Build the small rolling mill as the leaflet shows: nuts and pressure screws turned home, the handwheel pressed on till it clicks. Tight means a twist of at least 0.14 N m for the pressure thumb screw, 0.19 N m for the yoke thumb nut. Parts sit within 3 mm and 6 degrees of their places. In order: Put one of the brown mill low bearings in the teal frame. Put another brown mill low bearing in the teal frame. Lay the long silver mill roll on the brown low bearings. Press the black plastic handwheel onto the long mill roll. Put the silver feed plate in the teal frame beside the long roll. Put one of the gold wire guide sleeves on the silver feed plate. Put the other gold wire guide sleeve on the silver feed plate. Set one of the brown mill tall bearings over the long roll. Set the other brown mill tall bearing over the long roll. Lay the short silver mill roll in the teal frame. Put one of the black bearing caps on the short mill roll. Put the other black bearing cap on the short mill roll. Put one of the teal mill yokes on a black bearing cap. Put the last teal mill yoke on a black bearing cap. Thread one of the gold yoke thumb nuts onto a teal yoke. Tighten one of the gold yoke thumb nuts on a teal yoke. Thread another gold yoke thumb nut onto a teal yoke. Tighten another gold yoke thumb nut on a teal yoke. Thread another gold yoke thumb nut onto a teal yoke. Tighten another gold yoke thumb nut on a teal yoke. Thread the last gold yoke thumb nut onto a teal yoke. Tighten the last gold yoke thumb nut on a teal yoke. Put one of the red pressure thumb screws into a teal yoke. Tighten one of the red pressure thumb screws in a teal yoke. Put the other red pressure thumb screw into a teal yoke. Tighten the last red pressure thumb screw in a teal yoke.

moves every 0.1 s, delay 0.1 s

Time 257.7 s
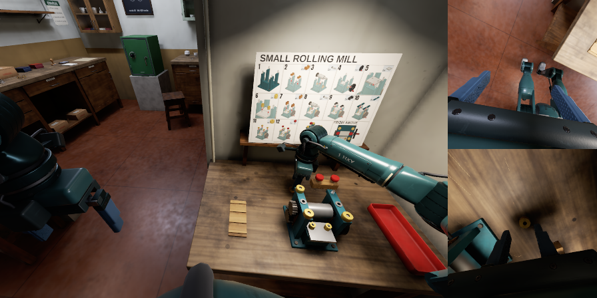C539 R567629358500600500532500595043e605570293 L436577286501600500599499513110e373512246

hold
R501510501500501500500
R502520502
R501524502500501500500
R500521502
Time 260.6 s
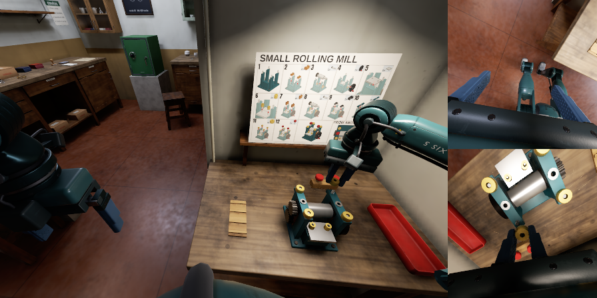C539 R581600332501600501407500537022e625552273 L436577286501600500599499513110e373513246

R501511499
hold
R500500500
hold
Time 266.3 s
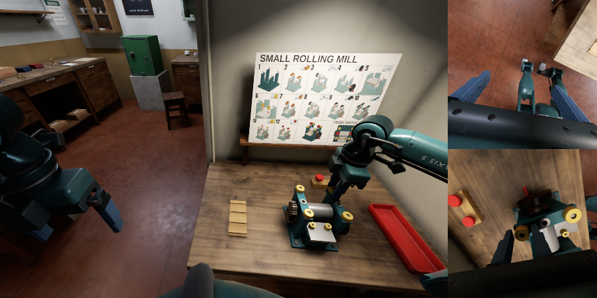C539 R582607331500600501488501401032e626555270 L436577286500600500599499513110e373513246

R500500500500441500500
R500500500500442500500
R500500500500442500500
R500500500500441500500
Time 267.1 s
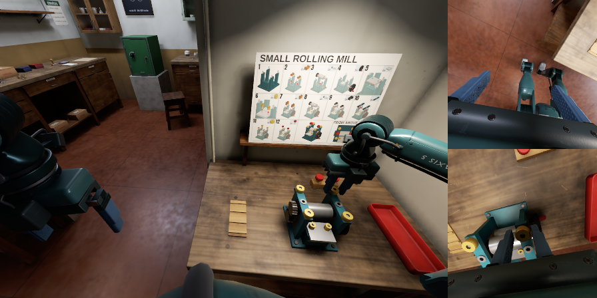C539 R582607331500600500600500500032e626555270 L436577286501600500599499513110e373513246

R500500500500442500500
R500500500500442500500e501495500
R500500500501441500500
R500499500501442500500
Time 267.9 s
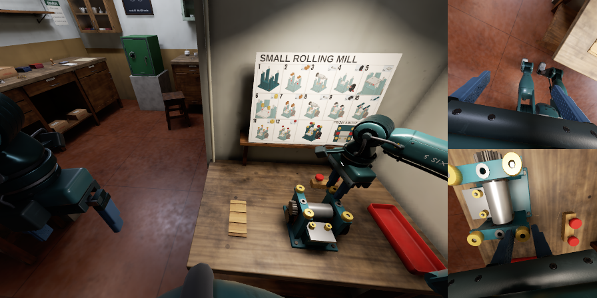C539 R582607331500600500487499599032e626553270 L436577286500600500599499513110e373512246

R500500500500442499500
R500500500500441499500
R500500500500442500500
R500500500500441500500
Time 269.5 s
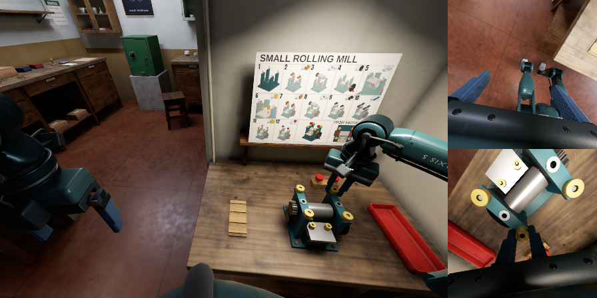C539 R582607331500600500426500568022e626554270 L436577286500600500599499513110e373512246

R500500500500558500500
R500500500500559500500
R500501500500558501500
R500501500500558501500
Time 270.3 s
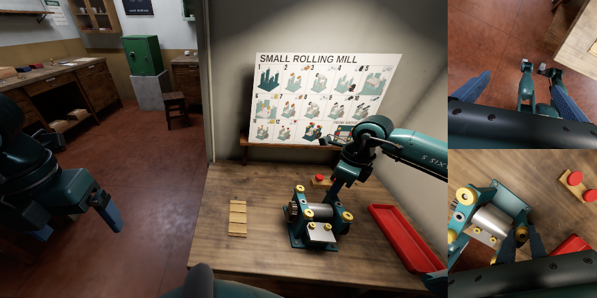C539 R582607331500600500577500564022e626554270 L436577286500600500599499513110e373513246

R500501500500558501500
R499501500500557501500
R499501500500559500500
R499501500500558501500e500496501
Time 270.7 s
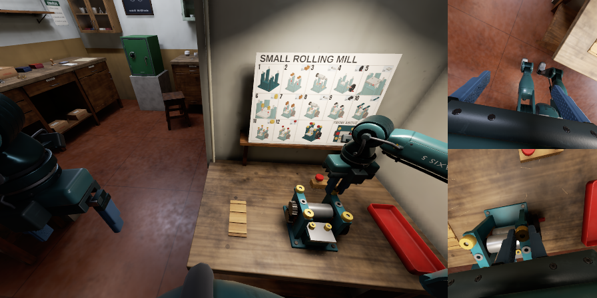C539 R582607331500600501599500486022e626555270 L436577286501600500599499513110e373513246

R499501499500558501500
R499501499500559501500
R499501500500558501500
R499501500500558501500
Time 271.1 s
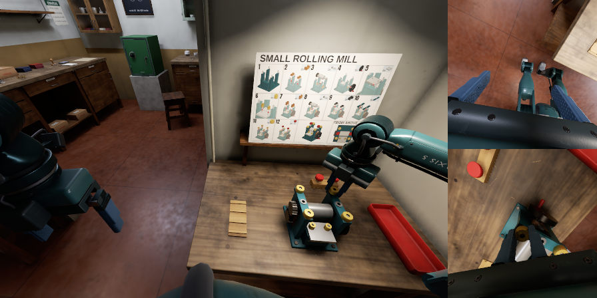C539 R582607331500600501554500416022e626554270 L436577286501600500599499513110e373513246

R499501500500558501500
R499501500500558501500
R499501500500557501500
R499501500500539501500
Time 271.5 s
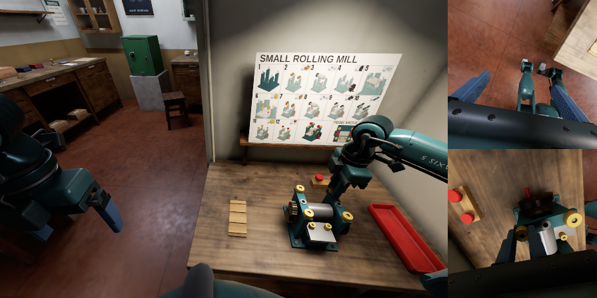C539 R582607331501600500474501403022e626555270 L436577286500600500599499513110e373513246

R499501500500517501500
hold
hold
R499501500500500501510
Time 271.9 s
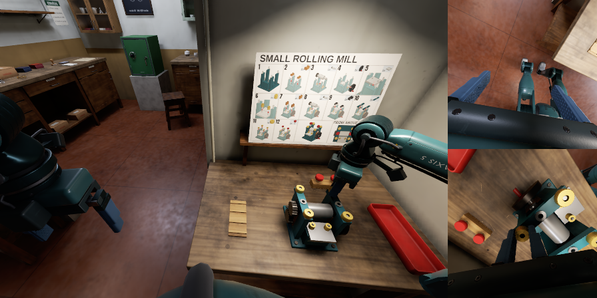C539 R582607331501600500442501419022e626555270 L436577286500600500599499513110e373513246

hold
R500500500
hold
R500499500500498500500
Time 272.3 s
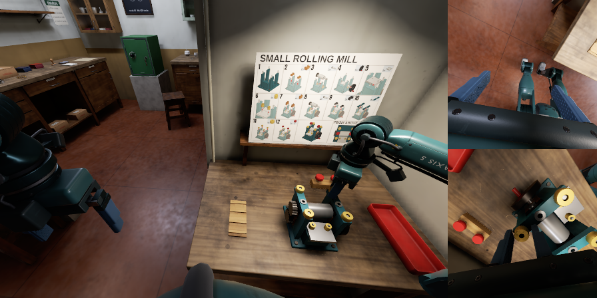C539 R582608331500600500442500419032e626555270 L436577286501600500599499513110e373513246

R500500500500481500500
R500500500501459500500
R500500500501446500500
R500500500500442500500
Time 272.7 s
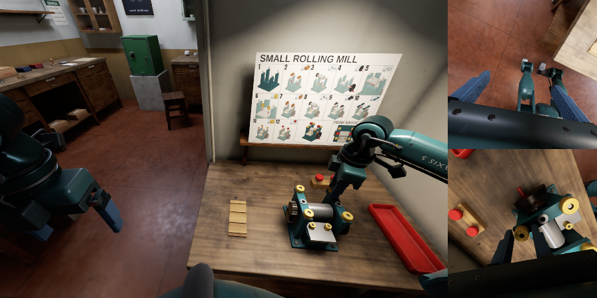C539 R582608331500600500467500406032e626555270 L436577286501600500599499513110e373513246

R500500501500442500500
R500500500500441500500
R500500500501442500500
R500500500501442500500
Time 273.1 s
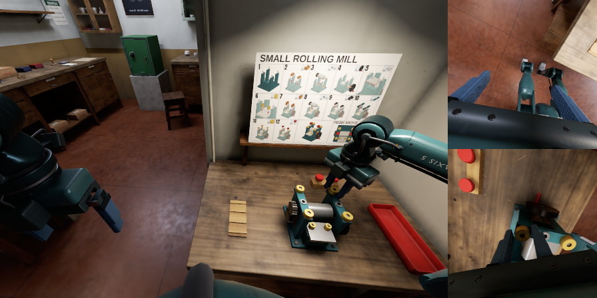C539 R582608331500600500549500413032e626555270 L436577286500600500599499513110e373513246

R500500500500442499500
R500500500500442499500
R500500500500442500500
R500500500500443500500
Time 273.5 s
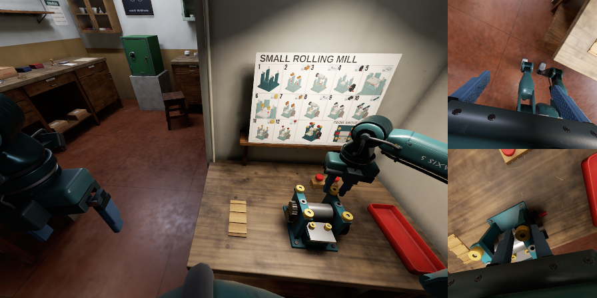C539 R582608331500600500598500479032e626555270 L436577286500600500599499513110e373513246

R500500500500442500500e501495500
R500500500500442500500
R501500500501442500500
R500500500500442500500
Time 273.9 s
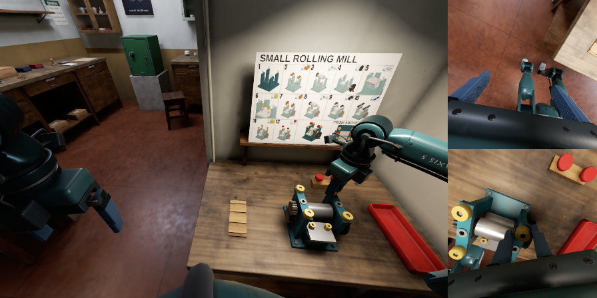C539 R582607331500600500581500559032e626554270 L436577286500600500599499513110e373512246

R500500500500442500500
R500500500500442500500
R500500500500441500500
R500500500500442500500
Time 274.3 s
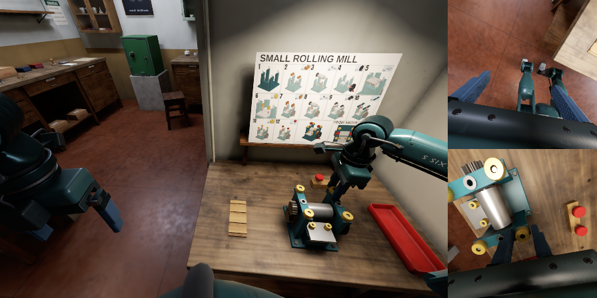C539 R582607331500600501510499600032e626554270 L436577286501600500599499513110e373512246

R500500500500442500500
R500500500500442500500
R500500500500442500500
R500500500500442500500
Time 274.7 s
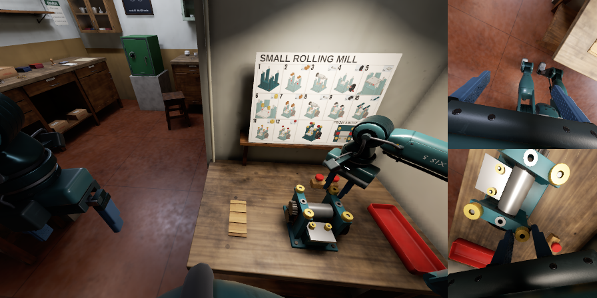C539 R582607331500600501432500573032e626554270 L436577286500600500599499513110e373512246

R500500500500442500500
R500500500500443500468
R500500500500460500500
hold
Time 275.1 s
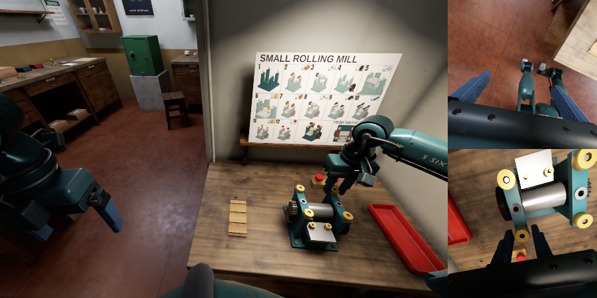C539 R582607331500600500400500499029e626554270 L436577286500600500599499513110e373512246

R499500500500497500500
R499500500500501500500
R499500500500519500500
R500500500500542500500
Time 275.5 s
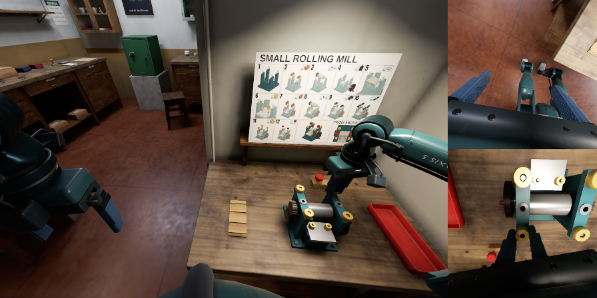C539 R582607331500600500401500484023e626554270 L436577286500600500599500513110e373512246

R500500500500555500500e501497499
R500500500500558500500
R500500500500558500500
R500500500500559500500
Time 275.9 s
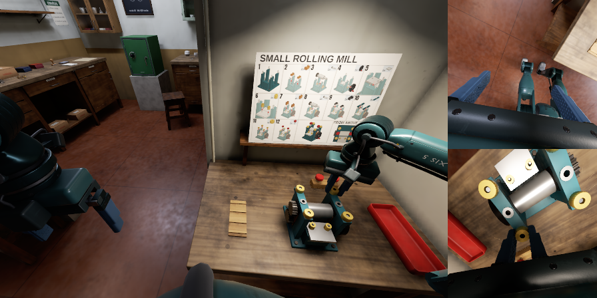C539 R582608331500600500414500551023e626553270 L436577286500600500599499513110e373512246

R500500500500559500500
R500500500500558500500
R500500500500558500500
R500500500500559500500
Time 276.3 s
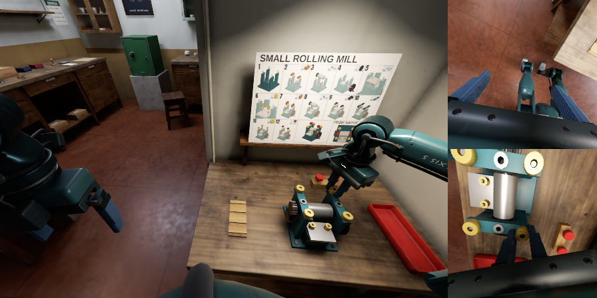C539 R582608331500600501481499598023e626554270 L436577286500600500599499513110e373512246

R500500500500558500500
R500500500500558501500
R500500500500558501500
R500500500500558500500
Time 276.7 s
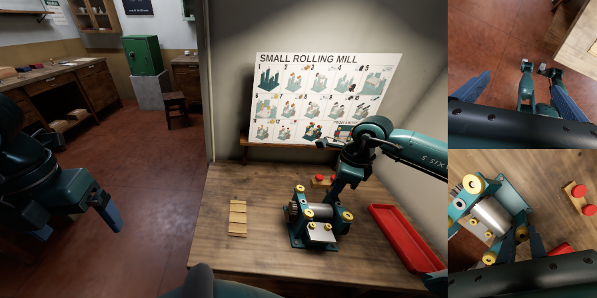C539 R582608331500600501561499579023e626554270 L436577286500600500599499513110e373512246

R500500500500558500500
R499500500500558501500e500499500
R499500500500558501500
R499500499500558501500
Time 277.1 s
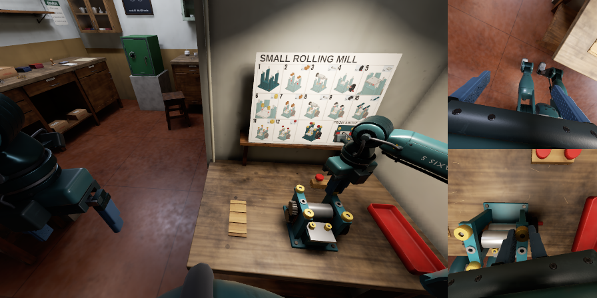C539 R582608331500600501600500506022e626555270 L436577286500600500599499513110e373513246

R499500499500558501500
R499500500500558501500
R499500500500558501500
R499500500500558501500
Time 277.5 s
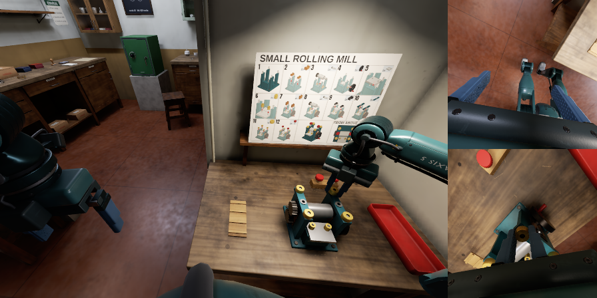C539 R582608331501600501571500430022e626555270 L436577286500600500599500513110e373513246

R499500500500559501500
R499500500500559501500e501497499
R499500500500558501500
R499500500500557501500
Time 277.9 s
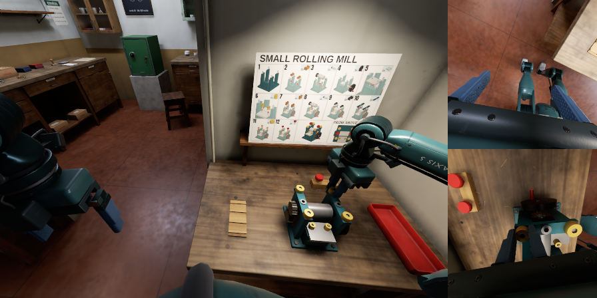C539 R582608331501600500495500400022e625556270 L436577286500600500599500513110e373513246

R499500500500540501500
hold
hold
hold
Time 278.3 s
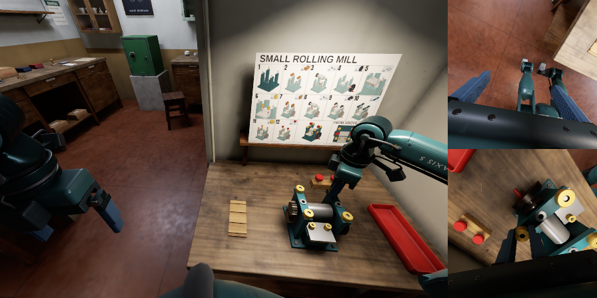C539 R582608331501600500442500418022e625556270 L436577286500600500599500513110e373513246

R499500500501500501510
hold
hold
R501500500500500500500
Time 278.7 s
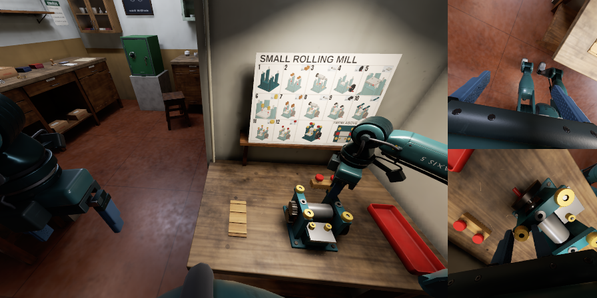C539 R582608331500600501442500418032e626555270 L436577286501600500599499513110e373513246

R501500500500491500500
R500500500500470500500
R500500500500451500500
R500500501500443500500
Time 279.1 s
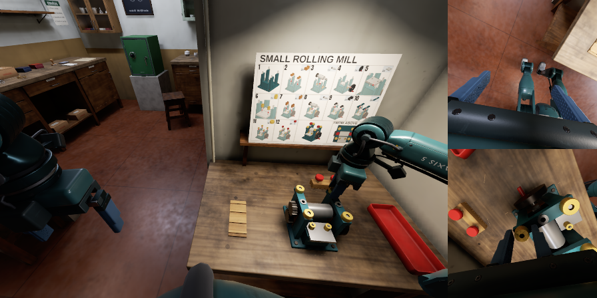C539 R582608331500600500467500406032e626555270 L436577286500600500599499513110e373513246

R500499501501442500500
R500499500501442500500
R500499500501442500500
R500499500500442500500
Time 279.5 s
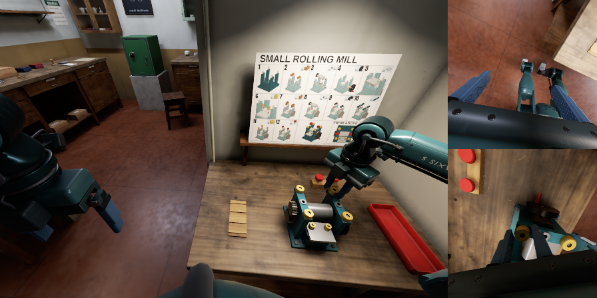C539 R582608331499600501549501413032e626555270 L436577286501600500599499513110e373513246

R500500500500442499500
R500500500501442500500
R500500500501442500500
R500500500501442500500
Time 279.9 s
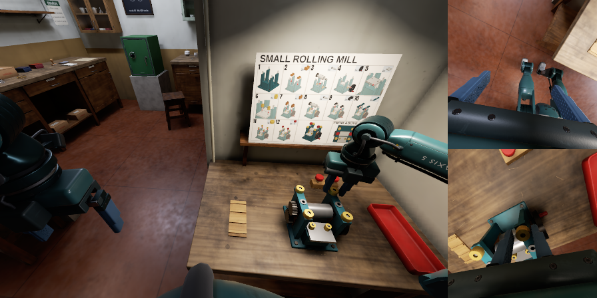C539 R582608331499600501598501478032e626555270 L436577286501600500599499513110e373513246

R499500500500442499500
R500500500500441500500e501496500
R500500500501441500500
R501500500501441500500
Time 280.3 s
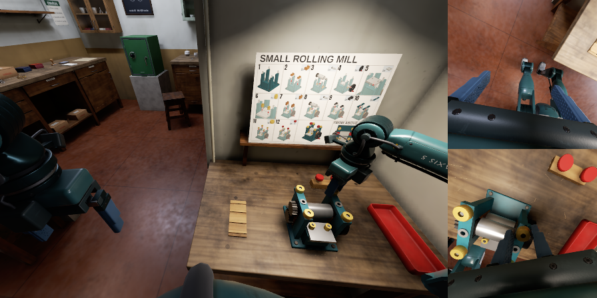C539 R582607331499600500581500559032e626554270 L436577286501600500599499513110e373512246

R500500500500441500500
R500500500500442500500
R500500500501442500500
R500500500501442500500
